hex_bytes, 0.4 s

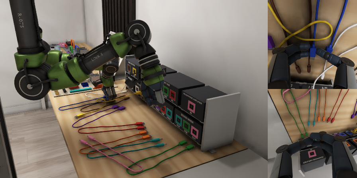R 64 334 732, 8 95 30, -46 -24 86, 0, tips 0 -7 129, 12 3 130, -12 3 130. L -134 524 1202, 5 100 3, -51 0 86, 13, tips 0 16 129, 12 -14 131, -12 -13 132. Base. Camera 1305, 0 36 93, 100 0 0

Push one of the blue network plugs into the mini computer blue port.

8017FC800800800800FFF8008008008008008008008008008017FC7FF800800800ED280080080080083A7FA8007EB7F1800800800
